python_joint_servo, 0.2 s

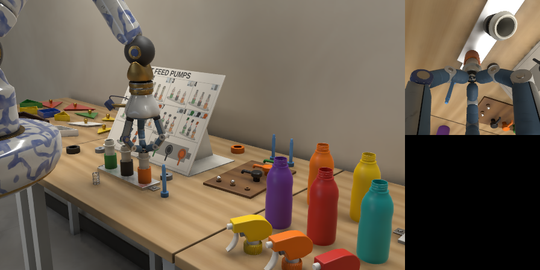R joints -22 38 -39 127 49 31 -55, 413 -75 96, 0 0 -100, 100 -1 0, 12, tips 0 -15 132, 12 7 133, -12 7 133. Torso joints 585. Base. Camera -231 -952 435, 67 69 -27, 71 -70 -1
arm.servo_j([-0.377, 0.669, -0.683, 2.212, 0.859, 0.549, -0.962])
arm.gripper.move(0.012)
arm.move_thumb(0.000, -0.015, 0.132)
arm.move_index(0.012, 0.007, 0.133)
arm.move_middle(-0.012, 0.007, 0.133)
torso.move(0.585)
base.move(0.000, 0.000, 0.000)

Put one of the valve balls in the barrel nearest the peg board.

arm.servo_j([-0.385, 0.656, -0.710, 2.201, 0.829, 0.576, -0.945])
arm.gripper.move(0.021)
arm.move_thumb(0.000, -0.018, 0.132)
arm.move_index(0.016, 0.009, 0.133)
arm.move_middle(-0.016, 0.009, 0.133)
